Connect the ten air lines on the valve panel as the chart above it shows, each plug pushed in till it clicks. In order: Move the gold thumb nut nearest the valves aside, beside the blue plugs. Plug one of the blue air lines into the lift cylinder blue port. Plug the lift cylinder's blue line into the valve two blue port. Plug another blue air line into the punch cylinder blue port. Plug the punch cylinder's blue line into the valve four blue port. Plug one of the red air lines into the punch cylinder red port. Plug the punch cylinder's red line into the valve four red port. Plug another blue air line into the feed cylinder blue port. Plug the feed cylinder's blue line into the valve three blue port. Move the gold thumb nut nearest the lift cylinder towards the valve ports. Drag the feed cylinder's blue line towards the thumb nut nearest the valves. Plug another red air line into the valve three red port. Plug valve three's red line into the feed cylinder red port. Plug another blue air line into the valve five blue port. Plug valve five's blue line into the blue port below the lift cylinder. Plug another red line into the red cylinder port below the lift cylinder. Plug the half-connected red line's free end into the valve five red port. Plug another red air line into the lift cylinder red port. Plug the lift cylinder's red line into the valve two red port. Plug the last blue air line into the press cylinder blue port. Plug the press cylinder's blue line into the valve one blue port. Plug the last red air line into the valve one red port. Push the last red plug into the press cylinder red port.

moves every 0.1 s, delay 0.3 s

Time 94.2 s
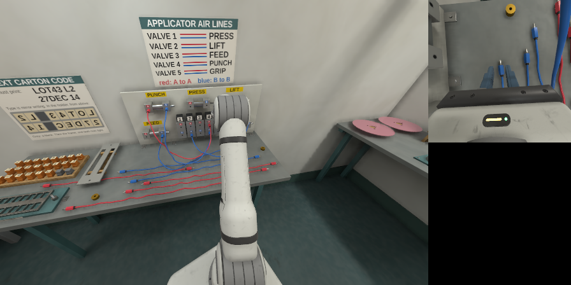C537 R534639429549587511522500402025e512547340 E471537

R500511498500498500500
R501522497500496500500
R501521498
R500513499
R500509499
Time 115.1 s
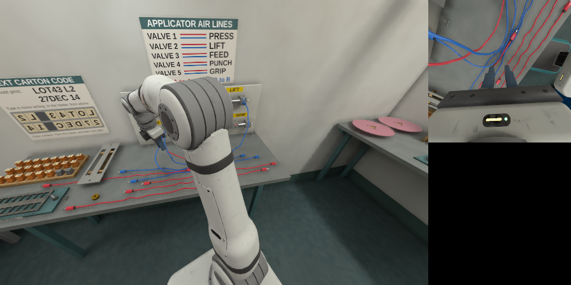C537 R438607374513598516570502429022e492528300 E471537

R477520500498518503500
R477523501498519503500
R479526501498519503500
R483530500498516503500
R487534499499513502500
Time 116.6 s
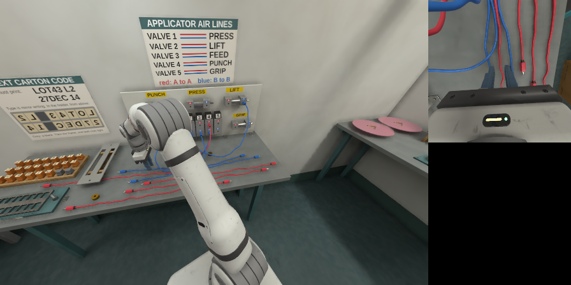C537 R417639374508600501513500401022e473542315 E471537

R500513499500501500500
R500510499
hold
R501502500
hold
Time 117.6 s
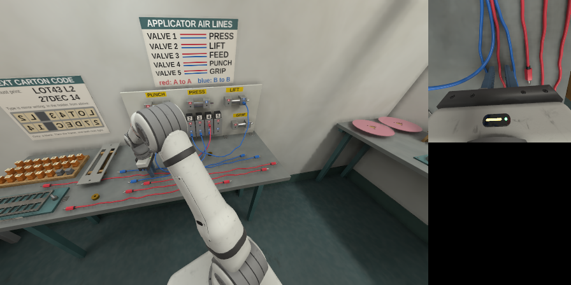C537 R418651374509600501509500400019e470545318 E471537

hold
hold
hold
R501490496500500493500
R502480492501501486500
R502474489502501483500
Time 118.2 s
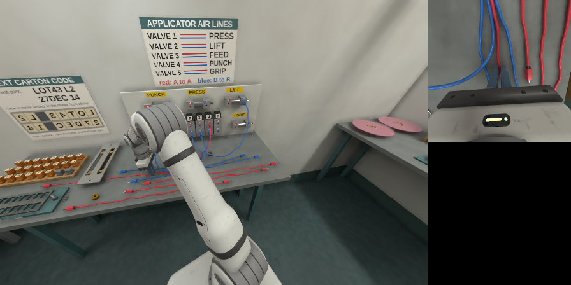C537 R418651374509600501509500400005e470545318 E471537

R503471489501501484500
R504466488501500484500
R505462487501500484500
R505460486501500484500
R505460486501500485500
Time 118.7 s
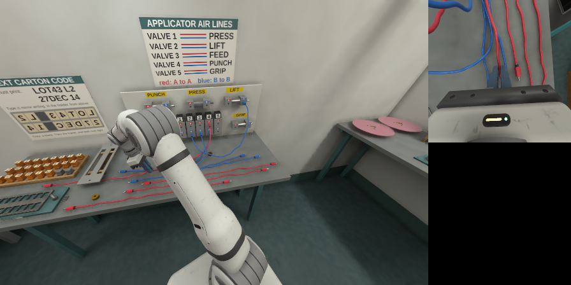C537 R420637369535594503507500400005e466546314 E471537

R505460486501500485500
R505462487500500485500
R503476492500500490500
hold
hold
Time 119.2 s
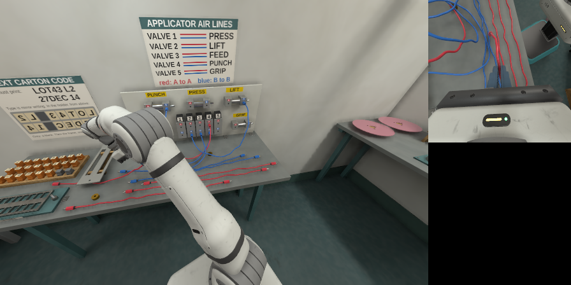C537 R422616361559581505507500400005e463545309 E471537

R500500500
hold
hold
hold
hold
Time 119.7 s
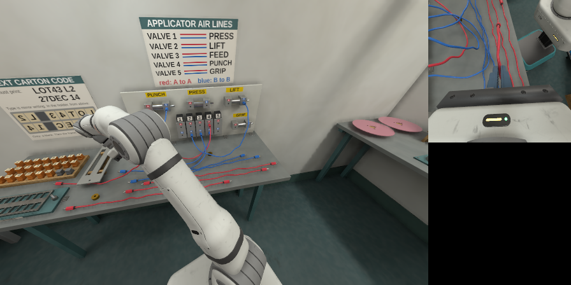C537 R422614361561579505507500400005e462546309 E471537

hold
hold
hold
hold
hold
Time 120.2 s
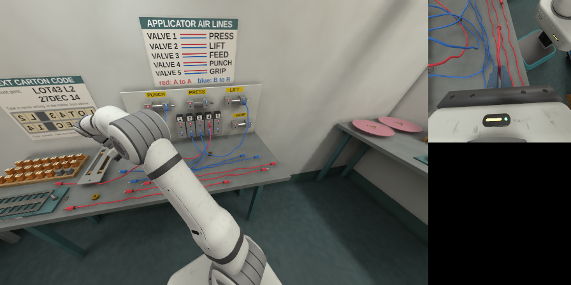C537 R422614361561579505507500400005e462546309 E471537

hold
hold
hold
hold
hold
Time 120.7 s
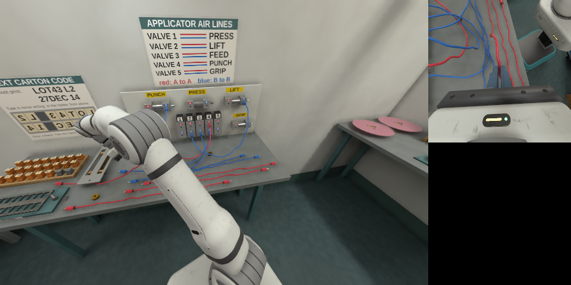C537 R422614361561579505507500400005e462546309 E471537

hold
hold
hold
hold
hold
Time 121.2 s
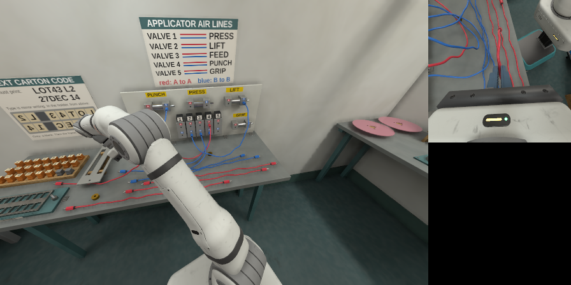C537 R422614361561579505507500400005e462546309 E471537

hold
hold
hold
hold
hold
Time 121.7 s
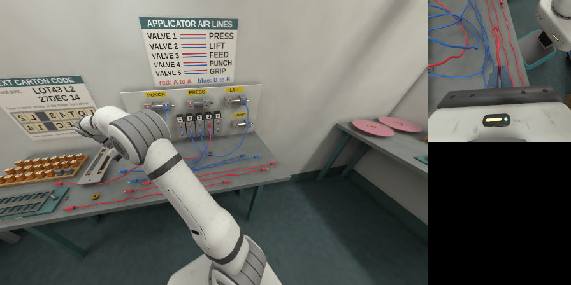C537 R422614361561579505507500400005e462546309 E471537

hold
hold
hold
hold
hold
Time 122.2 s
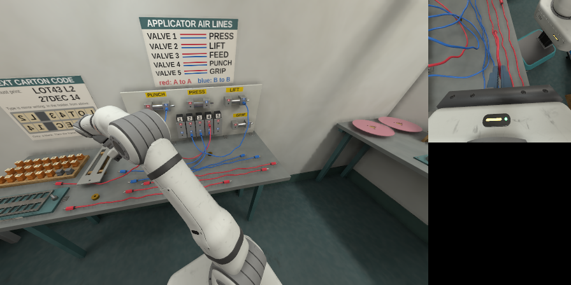C537 R422614361561579505507500400005e462546309 E471537

hold
hold
hold
hold
hold
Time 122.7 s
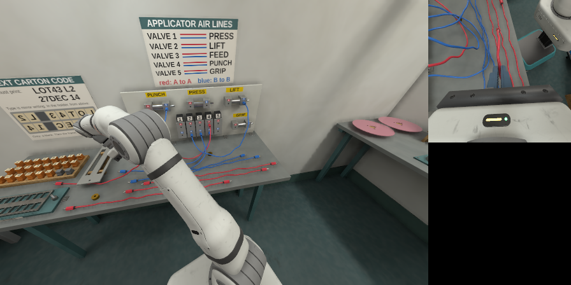C537 R422614361561579505507500400005e462546309 E471537

hold
hold
hold
hold
hold
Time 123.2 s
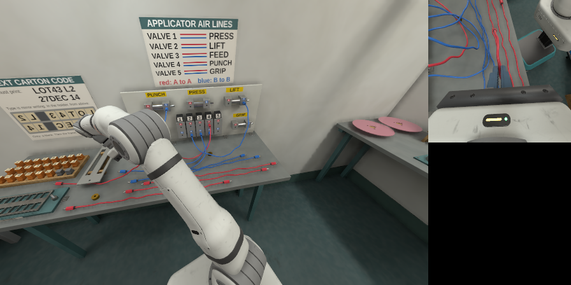C537 R422614361561579505507500400005e462546309 E471537

hold
hold
hold
hold
hold
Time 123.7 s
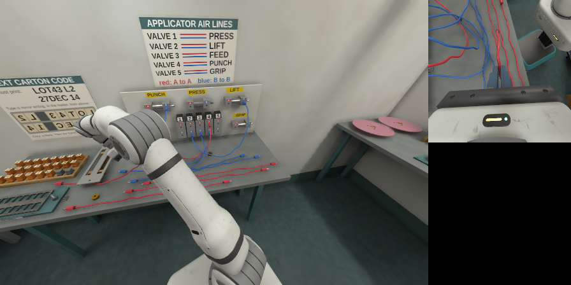C537 R422614361561579505507500400005e462546309 E471537

hold
hold
hold
hold
hold
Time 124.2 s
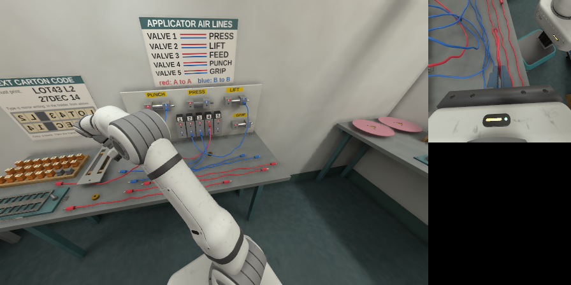C537 R422614361561579505507500400005e462546309 E471537

hold
hold
hold
hold
hold
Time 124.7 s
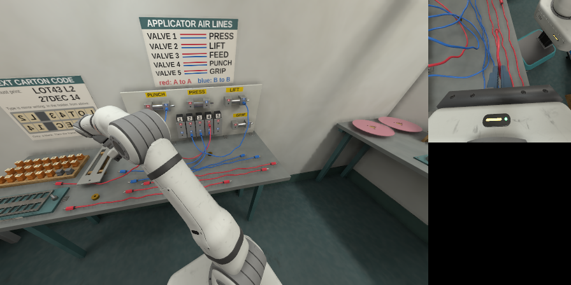C537 R422614361561579505507500400005e462546309 E471537

hold
hold
hold
hold
hold
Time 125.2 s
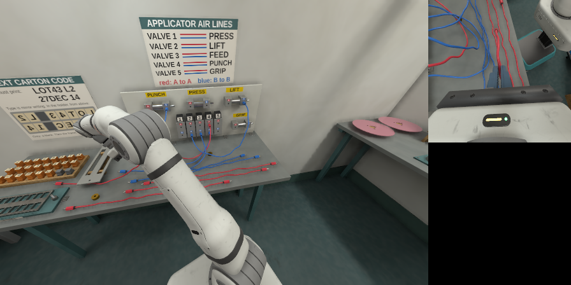C537 R422614361561579505507500400005e462546309 E471537

R522502505500498500500
R543504510500496500500
R554503512500495500500
R552504512500495500500
R551505512500495500500
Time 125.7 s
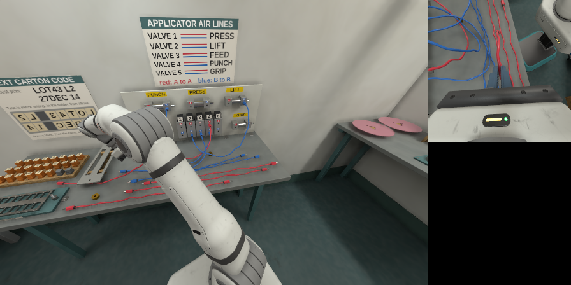C537 R431615363561579506510500401005e468541308 E471537

R551506513500495502500
R546512512499495504500
R540519511498496507500
R531526510498498510500
R524529508498499513500
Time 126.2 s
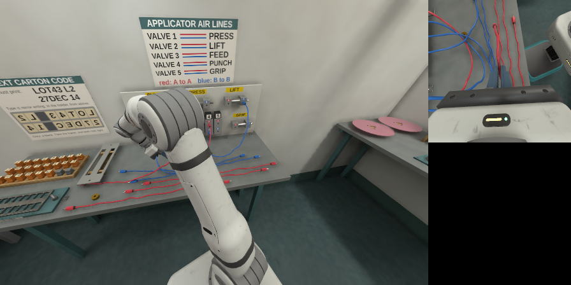C537 R458619370558581511519500402005e484532305 E471537

R517533507497499515500
R513534506497500517500
R508533504497500517500
R502531502497500516500
R497529500497500514500
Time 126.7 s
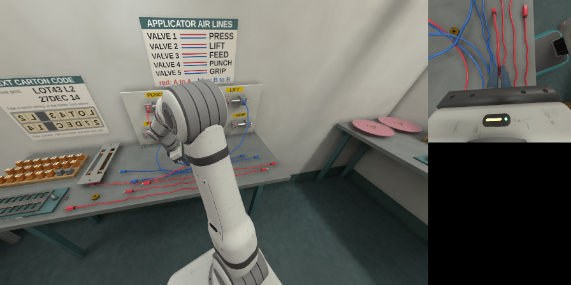C537 R470635375537593508522500402005e493530307 E471537

R494525499498500513521
R495514499499500508500
hold
R499500500500500501500
hold
